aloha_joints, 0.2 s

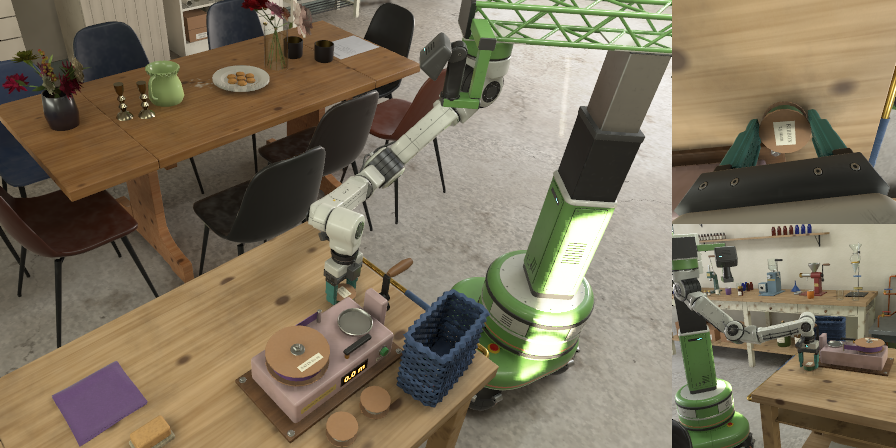R joints -32 55 -40 56 -147 101 106, 688 505 886, 0 1 -100, -66 -75 0, 65. Torso joints 467. Camera 712 1565 1966, 0 -78 -63, -100 -5 5
[-0.551, 0.952, -0.701, 0.983, -2.570, 1.766, 1.847, 0.70, 0.467]

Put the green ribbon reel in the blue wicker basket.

[-0.546, 0.972, -0.700, 1.012, -2.559, 1.806, 1.860, 0.66, 0.467]
